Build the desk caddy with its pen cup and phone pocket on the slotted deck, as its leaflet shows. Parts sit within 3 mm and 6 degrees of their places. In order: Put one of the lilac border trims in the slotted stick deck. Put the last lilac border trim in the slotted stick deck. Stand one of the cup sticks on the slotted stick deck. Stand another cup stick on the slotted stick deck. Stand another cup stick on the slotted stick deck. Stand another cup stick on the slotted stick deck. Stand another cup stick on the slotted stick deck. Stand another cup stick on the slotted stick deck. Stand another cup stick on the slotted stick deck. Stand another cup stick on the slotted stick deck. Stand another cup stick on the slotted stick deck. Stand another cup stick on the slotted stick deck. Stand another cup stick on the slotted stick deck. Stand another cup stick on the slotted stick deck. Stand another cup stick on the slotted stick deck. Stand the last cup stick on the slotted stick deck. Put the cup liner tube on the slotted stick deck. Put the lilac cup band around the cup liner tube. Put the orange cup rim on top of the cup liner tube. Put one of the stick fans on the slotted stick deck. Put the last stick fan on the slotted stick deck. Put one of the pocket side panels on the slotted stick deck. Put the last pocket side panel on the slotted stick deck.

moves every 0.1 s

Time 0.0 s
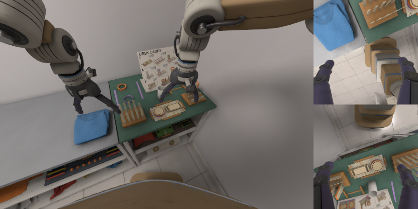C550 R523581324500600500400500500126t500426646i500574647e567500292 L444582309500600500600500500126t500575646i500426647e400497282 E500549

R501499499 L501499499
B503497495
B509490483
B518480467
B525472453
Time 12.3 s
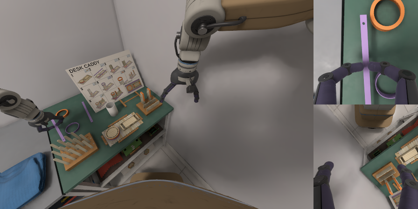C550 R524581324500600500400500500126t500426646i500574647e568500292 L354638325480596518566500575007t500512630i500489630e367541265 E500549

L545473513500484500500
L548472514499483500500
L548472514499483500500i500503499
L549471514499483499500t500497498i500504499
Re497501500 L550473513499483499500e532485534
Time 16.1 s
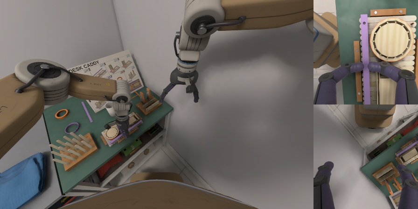C550 R523581324500600500400500500126t500426646i500574647e567499292 L451643314482597484433500574006t500512630i500489631e428543302 E500549

hold
hold
L501500499
L501502499
L501502499500501501500
L501501499
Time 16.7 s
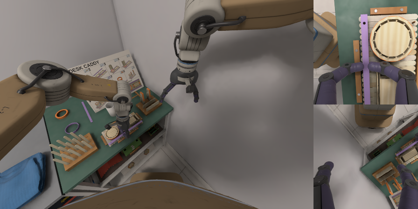C550 R523581324500600500400500500126t500426646i500574647e567499292 L452645314481597484433500575006t500512630i500489631e429543302 E500549

L500501499500500500500
L500502499
L500502499
L500502499
hold
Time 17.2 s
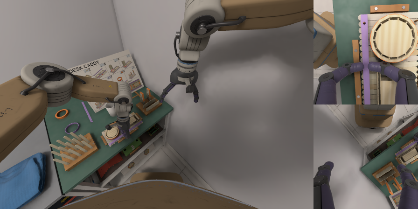C550 R523581324500600500400500500126t500426646i500574647e567499292 L452646314482597484433500574006t500512630i500489631e429545302 E500549

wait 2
L500499498t500499499i500502499
Lt500500499i500501500
Lt500502500i500498500
L500498499t500504500i500495500
Lt500506500i500492500
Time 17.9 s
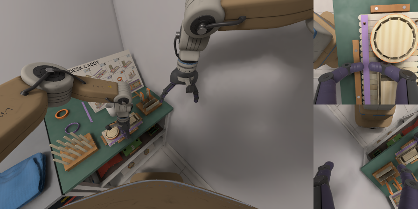C550 R523581324500600500400500500126t500426646i500574647e567499292 L452646314482597484433500574009t500514630i500488631e429545302 E500549

L500496499i500494500
L500491499
L498486500500499500500i500499500
L488482504503491500500
L474482510505482501500
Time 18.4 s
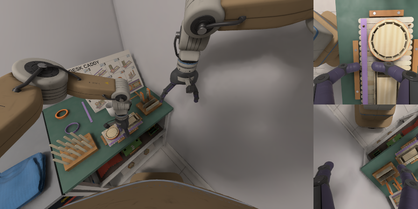C550 R523581324500600500400500500126t500426646i500574647e567499292 L450641315483597485429499571020t500519630i500482631e425541302 E500549

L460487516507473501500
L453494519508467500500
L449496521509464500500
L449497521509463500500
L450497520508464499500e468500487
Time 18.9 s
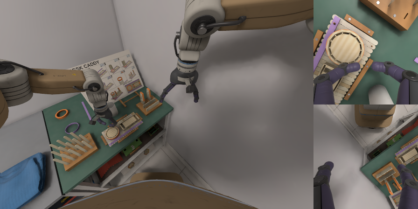C550 R523581324500600500400500500126t500426646i500574647e567499292 L426638326490599491402492518020t500519630i500482631e404540298 E500549

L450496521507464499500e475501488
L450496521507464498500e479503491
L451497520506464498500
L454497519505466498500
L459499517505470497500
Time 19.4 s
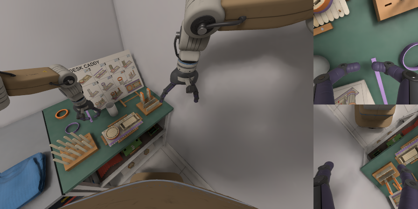C550 R524581324500600500400500500126t500426646i500574647e568499292 L399637338498600497412497452020t500519630i500482631e393542292 E500549

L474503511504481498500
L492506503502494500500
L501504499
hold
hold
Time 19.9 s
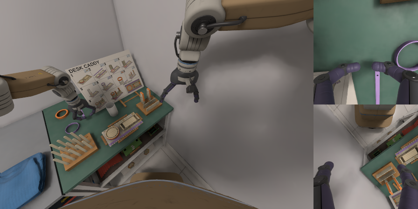C550 R524581324500600500400500500126t500426646i500574647e568499292 L392640341500600500422500438020t500519630i500482631e393545292 E500549

hold
hold
hold
L502498498
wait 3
L502491498
L502483498
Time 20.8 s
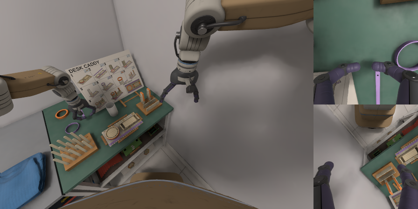C550 R524581324500600500400500500126t500426646i500574647e568499292 L392639341500600500422500438020t500519630i500482631e393544292 E500549

L501471497
L501461497
L501458497
L502458498
L502467498e505480501
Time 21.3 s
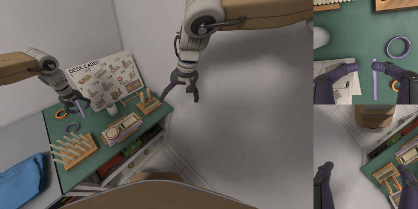C550 R524581324500600500400500500126t500426646i500574647e568499292 L392620341500600501422501438020t500519630i500482631e389533289 E500549

L502479498e508483503
L501488498e507490503
L501495498e505498503
Le504502503
hold
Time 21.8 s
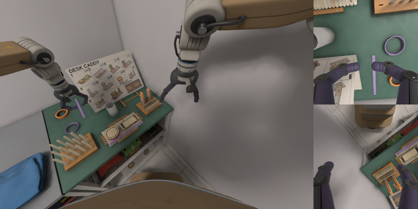C550 R524581324500600500400500500126t500426646i500574647e567499292 L392614341500600500422500438020t500519630i500482631e389528289 E500549

hold
B500500499
B500500490
B500501475
B500503460
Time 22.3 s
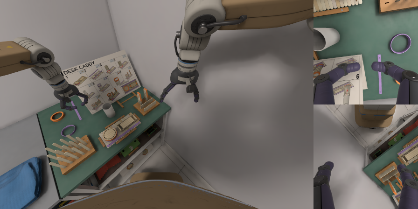C550 R524581324500600500400500500126t500426646i500574647e567499293 L392614341500600500422500438020t500519630i500482631e389528287 E500549

B500504446
B500504437
B500504433
B500504435
B500504440
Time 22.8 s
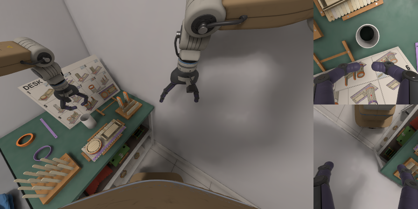C550 R524581324500600500400500500126t500426646i500574647e566499293 L392614341500600500422500438020t500519630i500482631e388528287 E500549

B500503451
B500502467
B500501485
hold
hold
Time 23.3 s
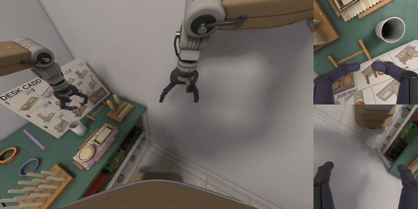C550 R523581324500600500400500500126t500426646i500574647e567499292 L392615341500600500422500438020t500519630i500482631e389528289 E500549

hold
hold
B500500500 E506500
E527502
E559504
E593506
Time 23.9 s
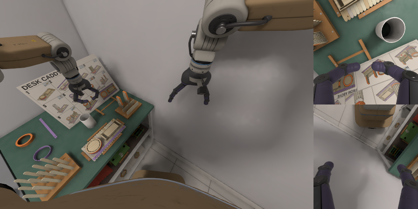C551 R537580319500600500401500514126t500426646i500574647e576499282 L410614356500600500413500450020t500519630i500482631e399528304 E508550

E620507
E635508
E637508
E621507
E593506
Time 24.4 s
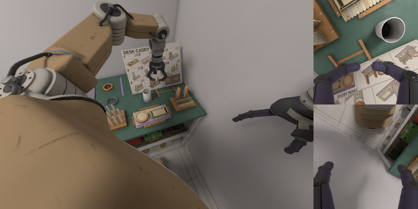C553 R585580277500600500432500573126t500426646i500574647e592498223 L509613385500600500401500515020t500519630i500482631e469527352 E547552

E556504
hold
hold
hold
hold
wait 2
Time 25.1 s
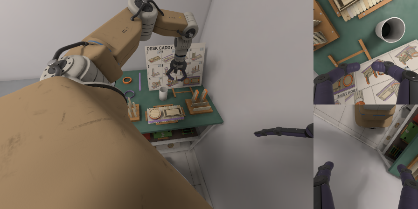C554 R591579264500600500443500582126t500426646i500574647e590498210 L531613382500600500404500529020t500519630i500482631e486527355 E555553

L492498498501505500500
L483498499501511500500
L470498500502520501500
L459499501503528501500
L452498502503533501500
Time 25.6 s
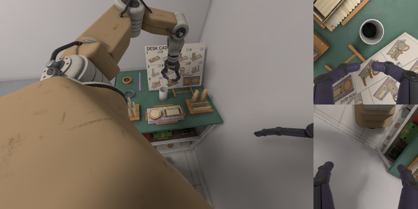C554 R591579264500600500443500582126t500426646i500574647e590498210 L519613383500600503416498554020t500519630i500482631e473525358 E555553

L448498502503536502500
L449498504503536503500
L449498507503537504500
L451499512503537505500e463502496
L453499517504537505500e466503494
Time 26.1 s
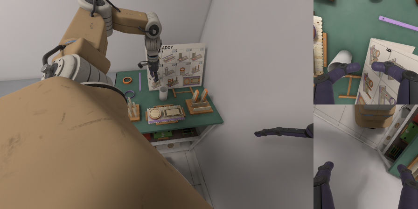C554 R592579264500600500443500582126t500426646i500574647e591498210 L492613388500600509469491595020t500519630i500482631e448526358 E555553

L455498522504537505500e470509494
L455498525503537506500e473513494
L456498527503536506500e479514495
L457499527504536507500
L459501527504537507500
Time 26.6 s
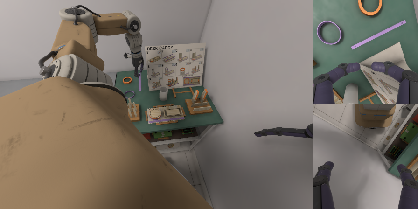C554 R592579264500600500443500582126t500426646i500574647e591498210 L469614402499599515536486592020t500519630i500482631e433532355 E555553

L464504527504537508500
L475511527505537508500
L489519526505536508500e515506507
Re498502503 L502527527504536509500e528509511
L512533527504536509500e539512513
